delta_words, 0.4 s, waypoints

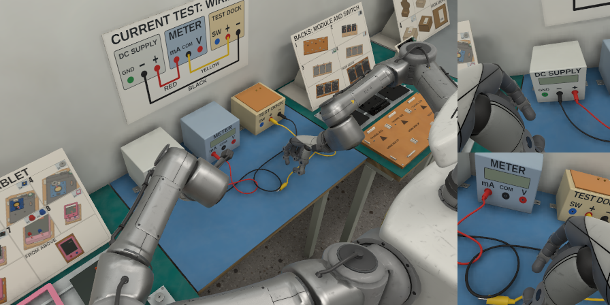R 171 887 806, -31 93 -18, -47 1 88, 11, tips 17 32 123, 18 70 124, 7 47 80, -11 44 71. L -112 748 608, 18 93 33, 88 0 -48, 11, tips 17 -32 123, 18 -70 124, 7 -47 80, -11 -43 71. Base. Camera 951, -2 71 70, 100 3 0

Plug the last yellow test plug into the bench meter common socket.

R left 9 down 29 near 13 ccw 17 tipleft 1 open 1t500500500i500500499m500500500r500500499 L right 0 open 1t500501499i500501500m500500500r500500500 B500500500
